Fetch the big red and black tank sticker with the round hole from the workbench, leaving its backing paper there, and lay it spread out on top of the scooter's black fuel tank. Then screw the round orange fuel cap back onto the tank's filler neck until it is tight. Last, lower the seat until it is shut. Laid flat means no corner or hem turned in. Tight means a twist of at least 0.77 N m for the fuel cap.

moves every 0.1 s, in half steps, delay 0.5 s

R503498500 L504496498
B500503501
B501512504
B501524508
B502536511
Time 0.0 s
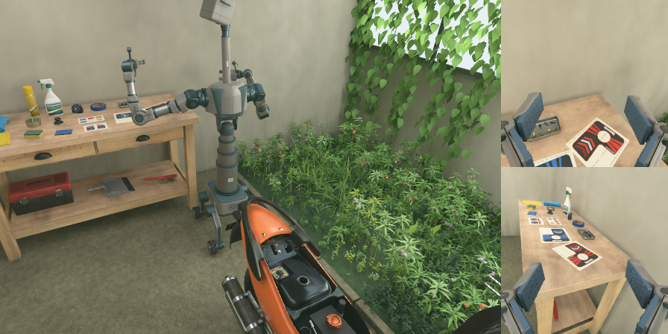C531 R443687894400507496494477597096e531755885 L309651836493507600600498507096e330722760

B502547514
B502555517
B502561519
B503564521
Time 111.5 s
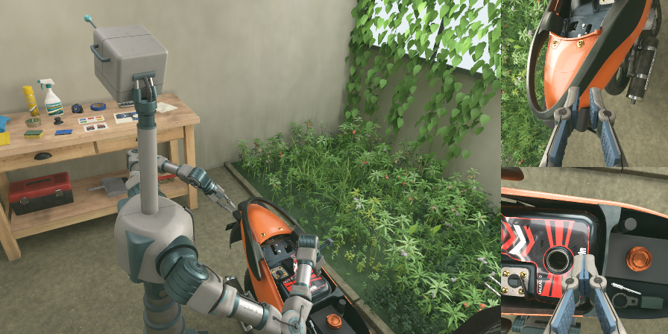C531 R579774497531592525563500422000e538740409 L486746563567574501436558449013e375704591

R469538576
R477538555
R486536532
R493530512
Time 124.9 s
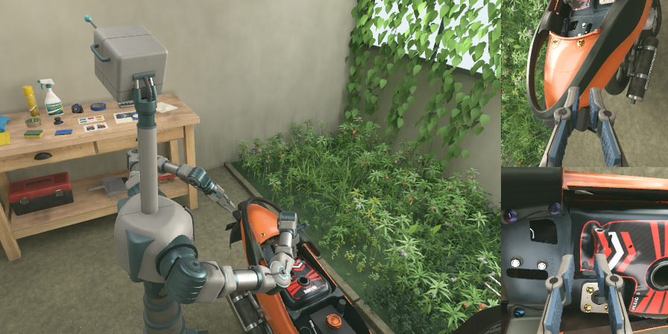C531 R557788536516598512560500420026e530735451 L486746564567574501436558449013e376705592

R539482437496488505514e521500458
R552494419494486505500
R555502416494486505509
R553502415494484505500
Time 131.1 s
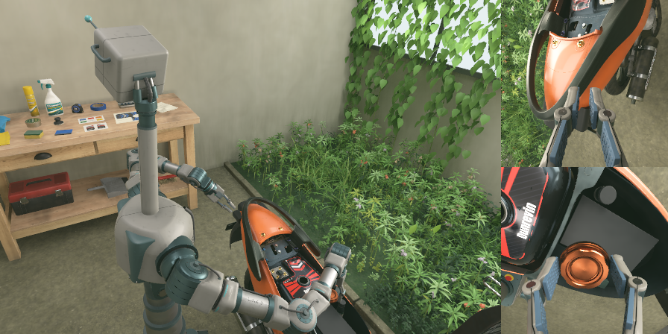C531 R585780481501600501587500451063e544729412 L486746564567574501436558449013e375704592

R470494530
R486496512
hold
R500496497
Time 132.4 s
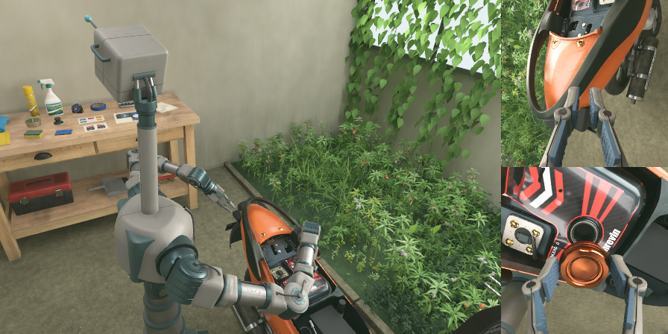C531 R568780502500600501587500451063e541732427 L486746564567574501436558449013e375705592

R500524497
R500516497
R500510497
hold
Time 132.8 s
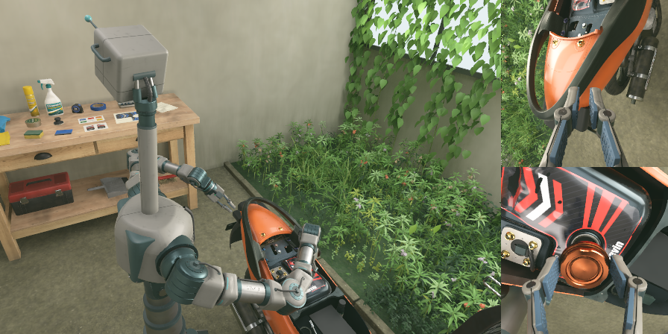C531 R569787506500600499587500451063e540733431 L486746564567574501436558449013e375705592

hold
hold
hold
hold
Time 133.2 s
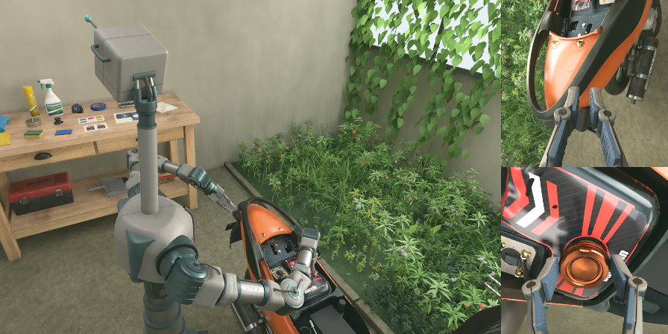C531 R569792506500600500587500451063e539734432 L486746564567574501436558449013e375705592

R500500497
R500502497
R498504499
R498502499
R500502497
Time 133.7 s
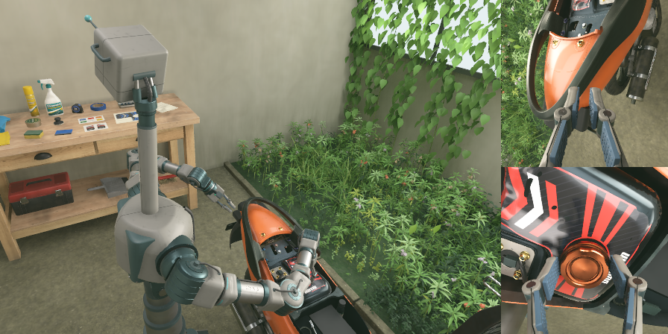C531 R569792506500600500587500451063e539734432 L486746564567574501436558449013e375705592

R498504496
hold
hold
R497502498500506500500
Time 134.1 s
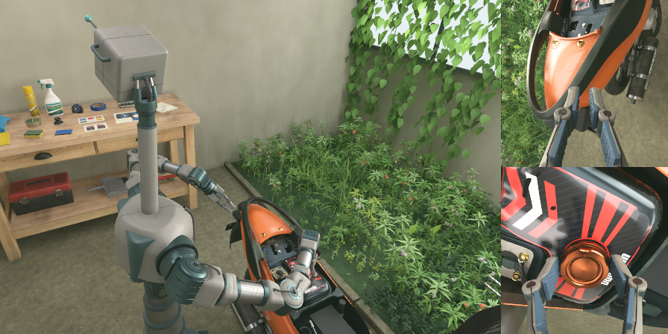C531 R569793506500600500587500451063e538735432 L486746564567574501436558449013e375705592

R497502498500538500500
R497502498500574500500
R497502498500590500500
R497502498500594500500
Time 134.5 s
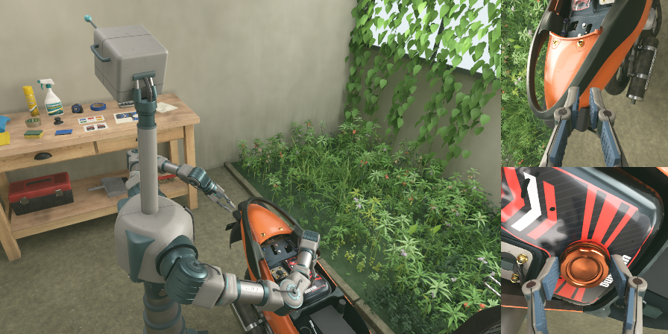C531 R569794506500600500587500451063e538735432 L486746564567574501436558449013e375705592

R497502498500594500500
R496502499500594500500
R496502499500588500500
R496502499500578500500
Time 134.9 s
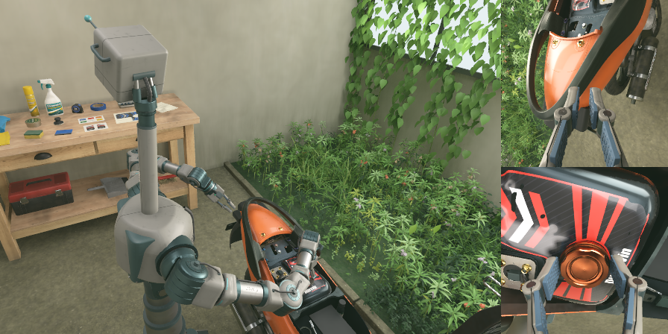C531 R570794506500600500564500423063e537737432 L486746564567574501436558449013e375705592

R496502499500566500500
R494502501500554500500
R496502502500544500500
R497502500500536500500
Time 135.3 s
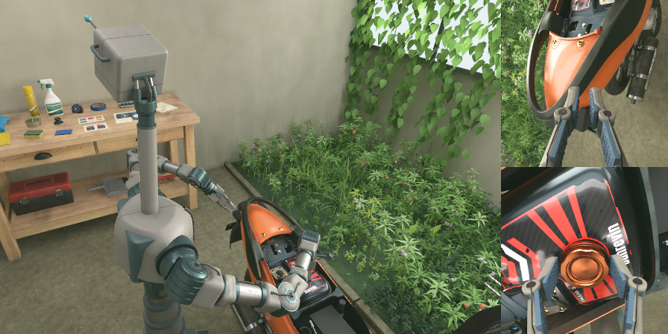C531 R570794506500600500501500400063e535739433 L486746563567574501436558449013e375705592

R499502502500526500500
R499502502500520500500
R497502500502516501500
R497502500502516501500
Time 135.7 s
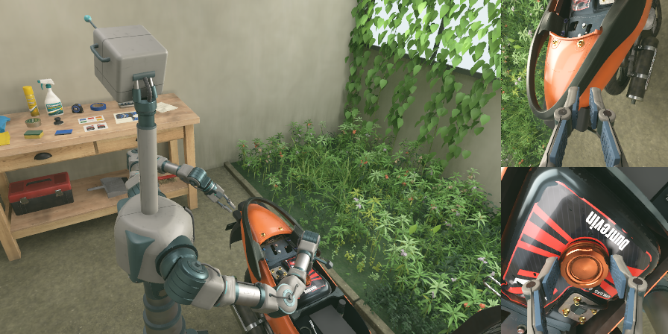C531 R569794505501600500459500409063e534741433 L486746563567574501436558449013e375705592

R497502500502516501500
R499502502500516500500
R500496497500500500500
hold
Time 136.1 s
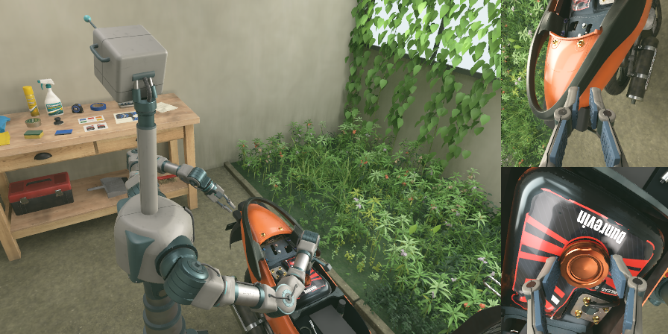C531 R569794505501600499447500415063e534742434 L486746563567574501436558449013e375705592

hold
hold
hold
R498496499500502500500
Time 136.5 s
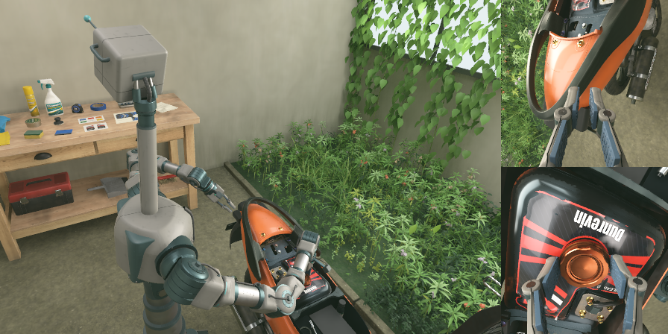C531 R569794506501600499443500418063e534742434 L486746563567574501436558449013e375705592

R498496499500506500500
hold
hold
R500496497500508500500
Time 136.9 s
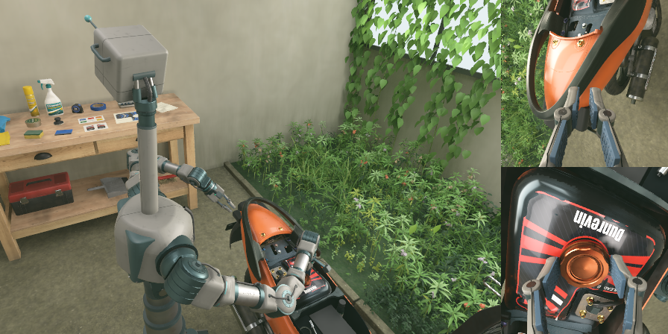C531 R569794506501600500443500418063e534742434 L486746564567574501436558449013e375705592

hold
hold
R500498497500508500522
hold
hold
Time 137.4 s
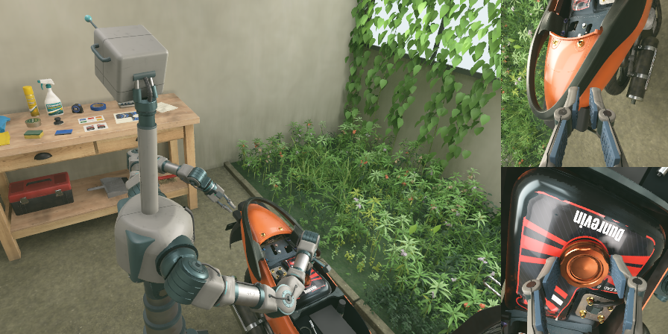C531 R569794506501600500443500418063e534742434 L486746564567574501436558449013e375705592

hold
hold
hold
hold
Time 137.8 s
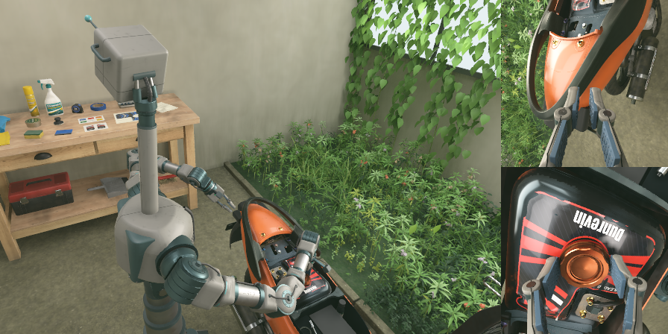C531 R569794505501600500442500419071e534742434 L486746564567574501436558449013e375705592

R498496499
hold
R497496498
hold
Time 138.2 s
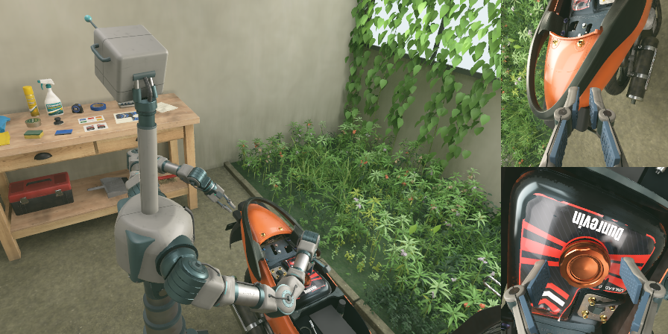C531 R569794506500600499440500420085e533742434 L486746564567574501436558449013e375705592

hold
hold
R500482497500500500503
R500462497500500500511
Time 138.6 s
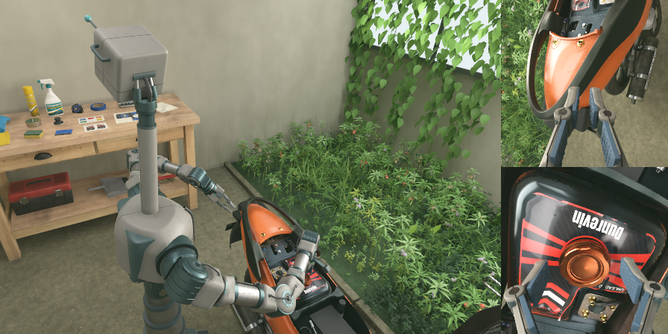C531 R569794506500600499440500420085e533742434 L486746564567574501436558449013e375705592

R502434491
R503414485501496498500
R505416474500484497500e528462476
R507430463498472496500e532458467
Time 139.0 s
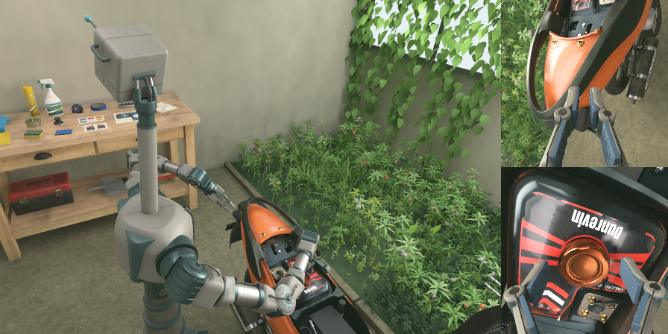C531 R569794506500600499440500420085e534742434 L486746564567574501436558449013e375705592

R509440454496464495500e533454455
R509442447495462494500e533446445
R510440440494464491500e532438437
R508438432497470488500e528436431
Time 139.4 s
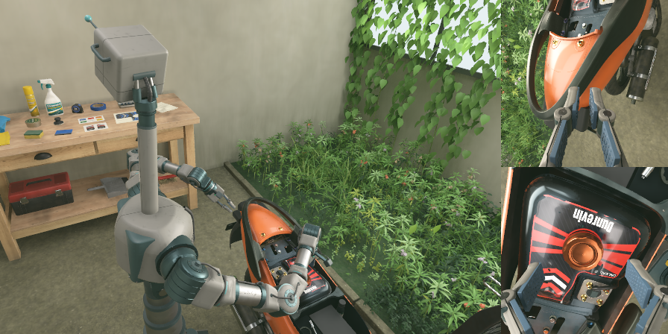C531 R570780504502600500442501418096e538736430 L486746564567574500436558449013e375705592

R507438420494480481500e518446421
R505436412493488475500e513442415
R505434406494492471500e505446412
R506434405494494471500
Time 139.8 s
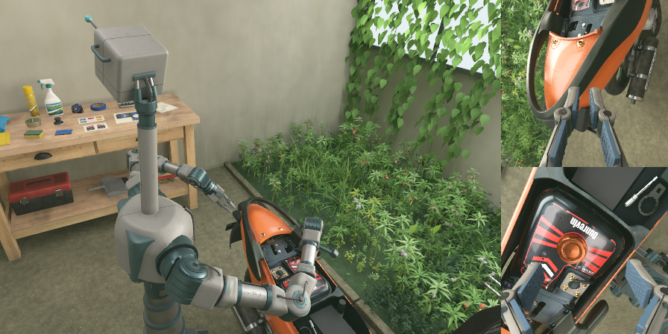C531 R572767494508600498465501406096e545725417 L486746564567574500436558449013e375705592

R504434404494494471500
R504436404494494471500
R504436404493494470500
R505436406493494470500
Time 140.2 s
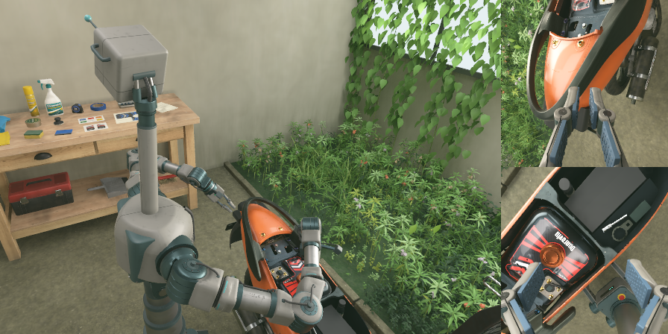C531 R573754477524597497479502402096e548713398 L486746564567574500436558449013e375705592

R505434406495494469500
R507432406495494469500
R509434407493494470500
R512434407493494470500
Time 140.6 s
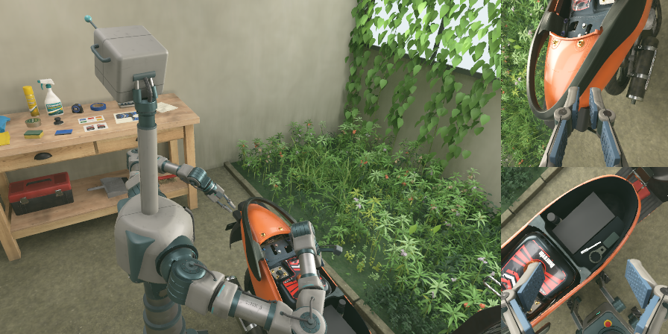C531 R574739455548587495485503401096e544707379 L486746564567574500436558449013e375704592

R513434408496492472500
R512434410499490477500
R515434412501486481500
R518434411503484482500
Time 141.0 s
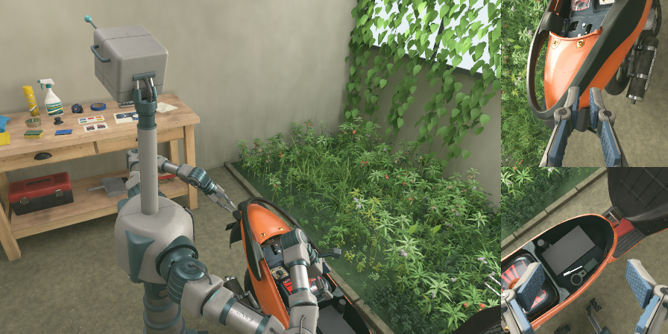C531 R576727438565576495490502401096e534700360 L486746563567574500436558449013e375705592

R520434413502484484500
R521432414502482484500
R525432416503482482500
R526434415503482482500
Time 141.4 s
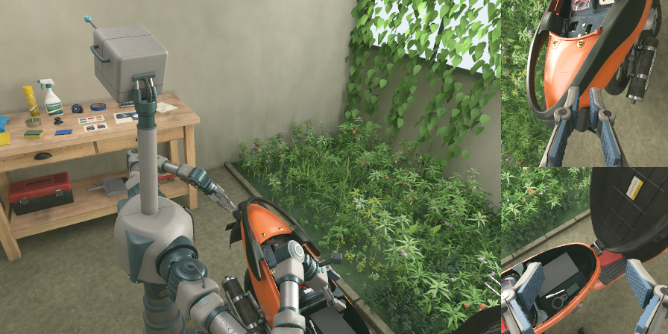C531 R580711416579561500499502400096e514693341 L486746563567574501436558449013e375705592

R526434415502482484500e431498482
R524432413503482485500e447504488
R526434415505482484500e463508493
R529434417503482482500
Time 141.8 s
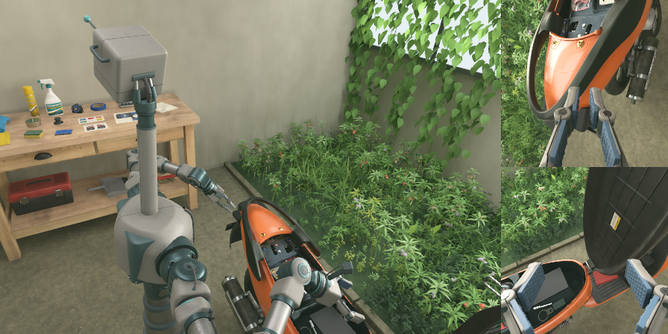C531 R584699400585552510510502401096e491688329 L486746563567574501436558449013e375705592

R533436418503482482500
R536438417503482482500
R542442419506484489500
R547444420506486495500
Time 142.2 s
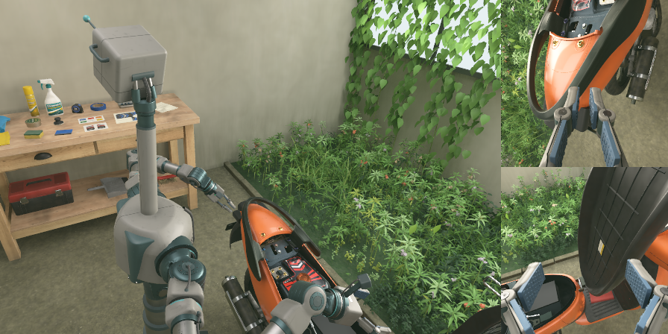C531 R591684379588541524525503403096e478688326 L486746563567574501436558449013e376705592

R554446423507488498500
R557448426508488499500
R558452431508488499500
R555456436507490498500
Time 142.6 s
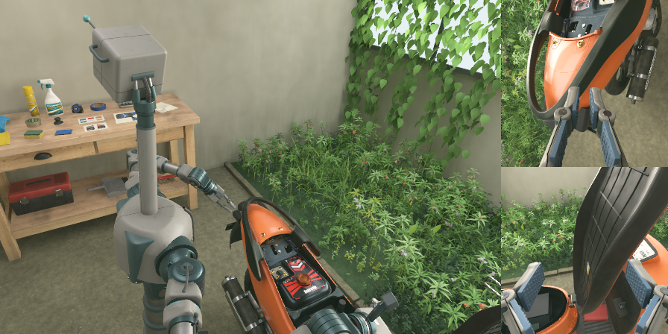C531 R600671361588531537538503407096e482691327 L486746563567574501436558449013e376705592

R542468454506492499500
R527480473504496501500
R511488488502500501500
hold
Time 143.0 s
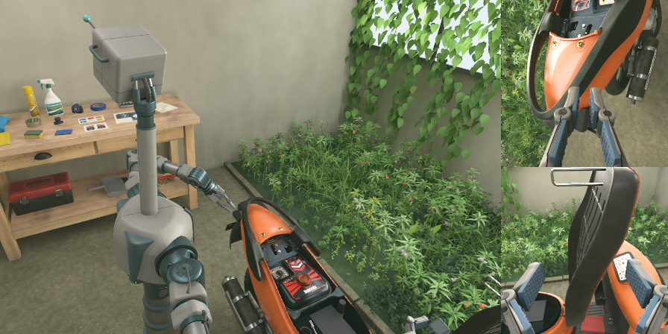C531 R611661346584527546546507412096e502690334 L486746563567574501436558449013e376705592

R496494502497502500500
hold
hold
R497498500
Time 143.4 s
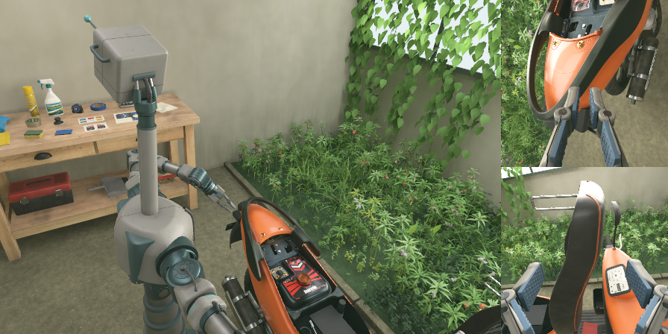C531 R619656337581525553552512415096e519686345 L487746563567575501436558449013e375705592

hold
R500498503
R509500512
R523502522
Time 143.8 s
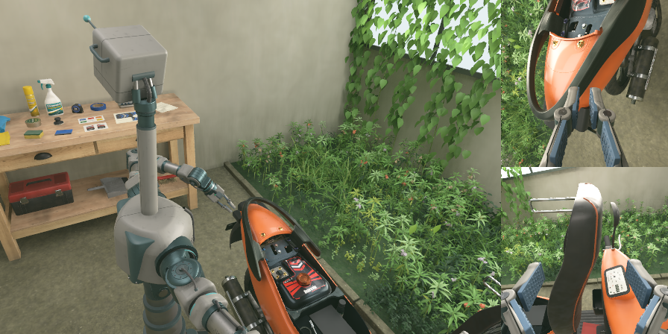C531 R619656337581525552551511415096e519686345 L486746563567574501436558449013e375705592

R541508533
R553510539
R557512544
R553510542500502500481
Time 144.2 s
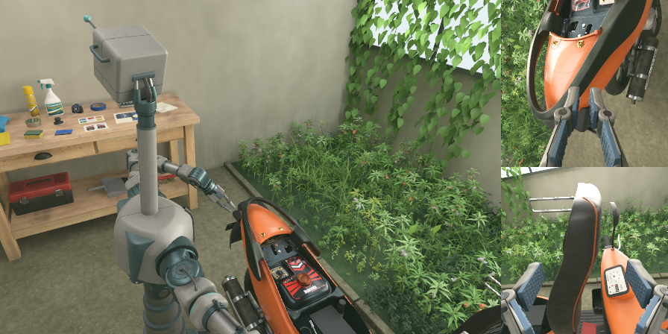C531 R620656337582525552551511415096e519686345 L486746563567574501436558449013e375705592

R542508534
R521498533497502498500
R491488543492502497500
R468478556488500496500e465534457
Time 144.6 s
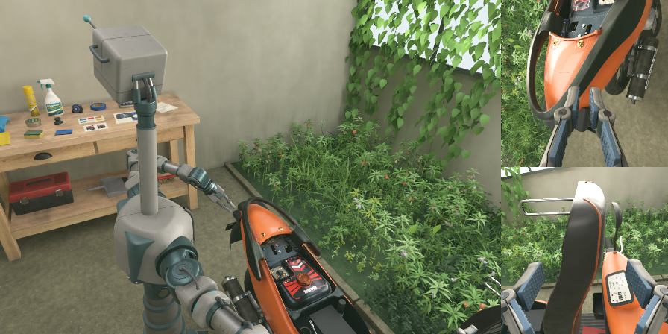C531 R630659344581526552551511415096e526684352 L486746563567574501436558449013e375705592

R454472576485498497500
R444470593484498495500
R438472604481496496500
R436476604479496495500
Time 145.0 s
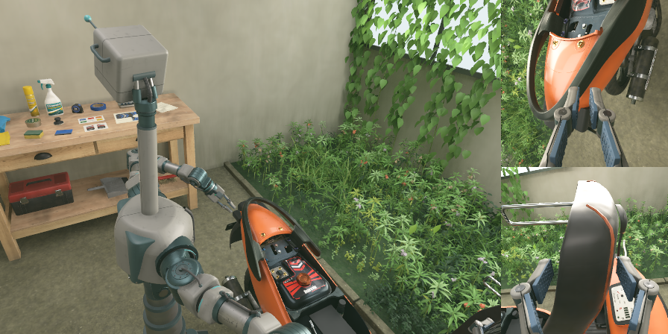C531 R638661351582526551550509414078e528685354 L487746563567575501436558449013e375704592

R437480602479496495500
R439486599481498496500
R441490596481498496500
R441494596482498494500
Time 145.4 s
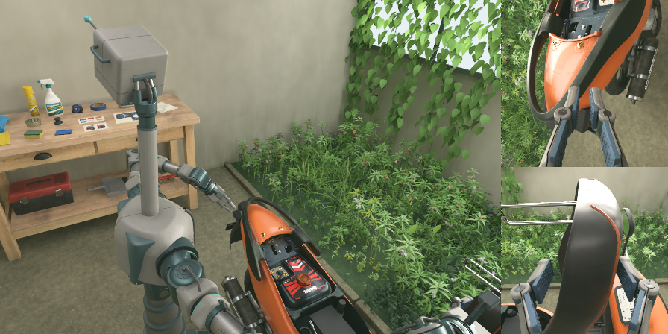C531 R629656366584528547549498413078e519689345 L487746563567575501436558449013e375704592

R443498594482498494500
R443502594482498494500
R444506596480498493505
R445512594480500493500
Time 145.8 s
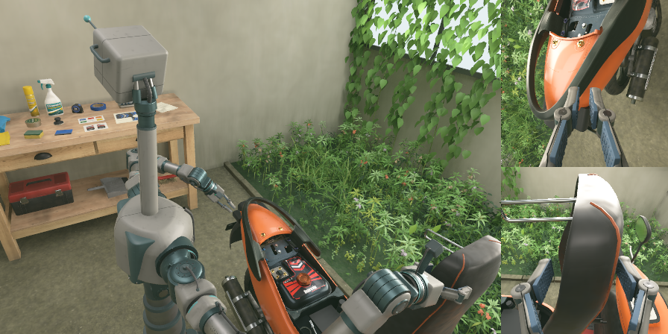C531 R616653387585531542549483415077e516690342 L486746563567575501436558449013e375704592

R447516592480500493507
R447520592480498493500e533496532
R445522591480496493504
R445524591480496493500
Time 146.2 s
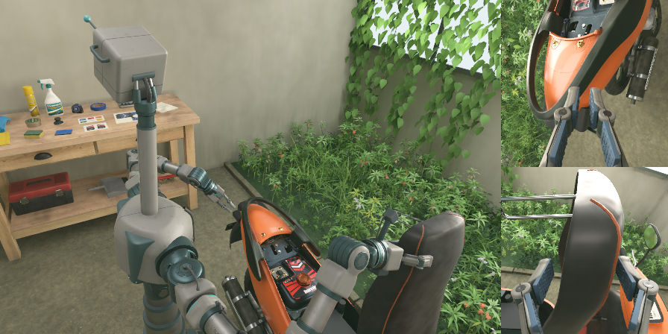C531 R604653408587532538548468418077e519690344 L486746563567574501436558449013e375705592

R445526588480496493503
R447530585480494493500
R448534584479492495503
R449538582481490496500e542496564
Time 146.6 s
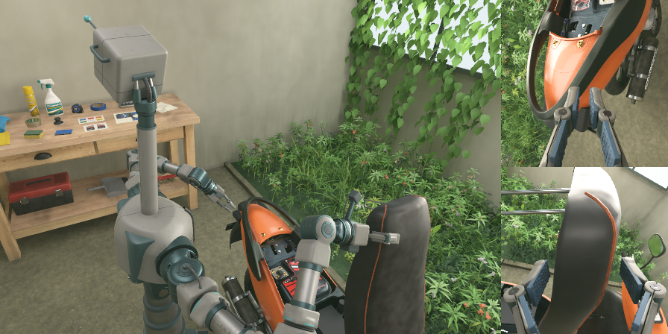C531 R593658428588533534546454424088e526689351 L486746563567574501436558449013e376705592

R451540580481490496500e539494569
R452544579481490496500e537496577
R453548577481490496500e535500578
R454552576481490496500
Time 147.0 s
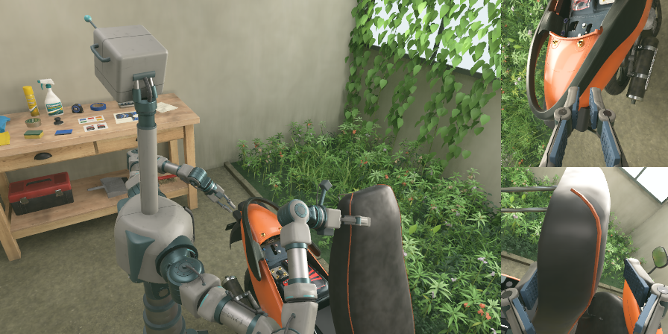C531 R582665448589532532545441433094e536689364 L486746564567574501436558449013e375705592

R454554573481490496500
R455558571480490497500e520488577
R456560570480488497500e511464566
R458562566480488497500e504452565
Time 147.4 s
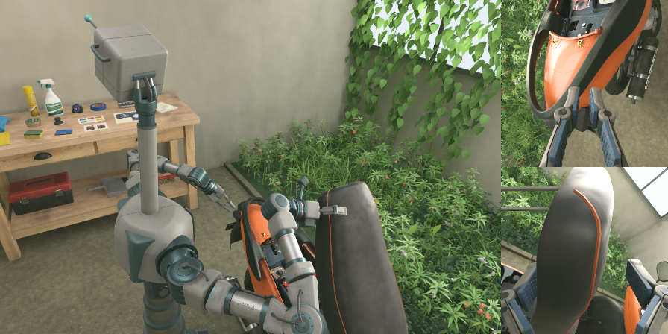C531 R571675467588533533546430445096e545688380 L486746564567574501436558449013e375704592

R459566562480490497500e500448574
R460570560481490499500e496448576
R464572558481488499500e490450577
R464574555481488499500e484454585
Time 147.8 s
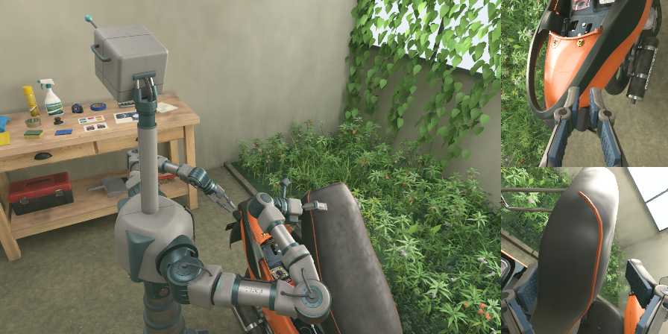C531 R562688484588534534546422459096e549685397 L486746564567575500436557449013e375705592

R466576552478490499500e482468591
R468580551478490499500e482482589
R473580547480490500500e481510586
R473580543480490500500e487532575
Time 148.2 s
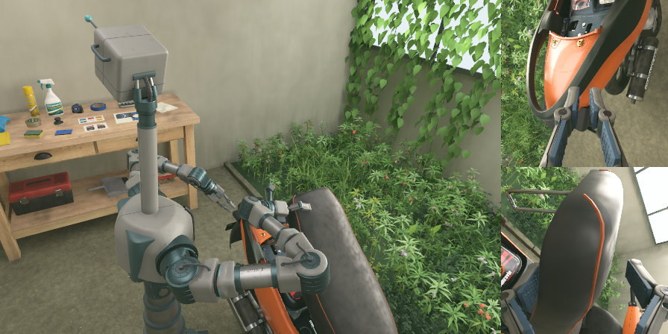C531 R553704500586535536546415473096e548675415 L486746564567575501436558449013e376705592

R477576538480490500500e486536567
R479572532482494501500
R481566526483496500500
R483564523481496499500
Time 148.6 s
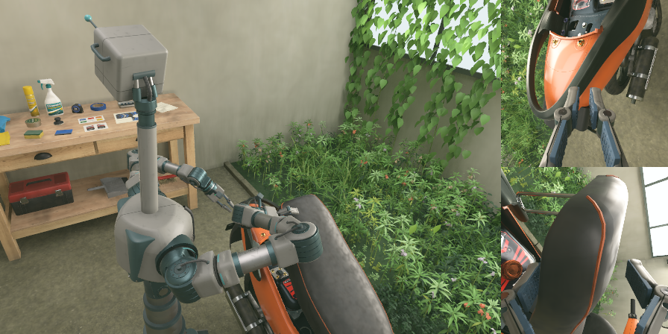C531 R546723513585537537544411488096e544673435 L486746564567575501436558449013e376705592

R485558521484496498500
R487550515488496499500
R490540510488496499500
R491536508488498499500
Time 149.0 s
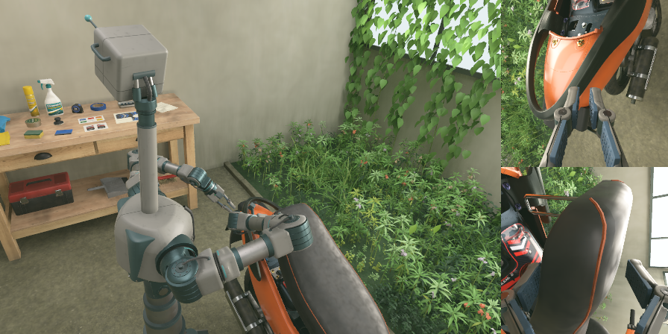C531 R541740522584541536543410500096e541682449 L486746564567575501436558449013e376705592

R492534507490498497500
R494532505491498498500
R496526505491500498500
R499518502493500500500
